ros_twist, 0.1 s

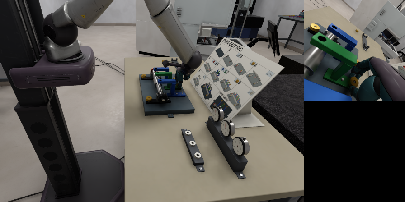R 567 12 909, 3 14 -99, 25 96 14, 17, tips 11 36 122, 25 66 125, 6 70 126, -10 42 57, -20 34 60. Base. Camera 240 -740 1331, 20 81 -55, 98 -22 4

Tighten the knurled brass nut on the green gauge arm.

twist: {linear: {x: -0.007, y: 0.030, z: -0.001}, angular: {x: 0.00, y: 0.00, z: 0.00}}
gripper: {position: 0.018}
thumb: {thumb_x: -0.011, thumb_y: -0.022, thumb_z: 0.000}
index: {index_x: 0.001, index_y: 0.033, index_z: 0.000}
middle: {middle_x: 0.001, middle_y: 0.032, middle_z: 0.000}
ring: {ring_x: 0.000, ring_y: 0.000, ring_z: 0.000}
little: {little_x: 0.000, little_y: 0.000, little_z: 0.000}
cmd_vel: {linear: {x: 0.000, y: -0.001}, angular: {z: -0.01}}
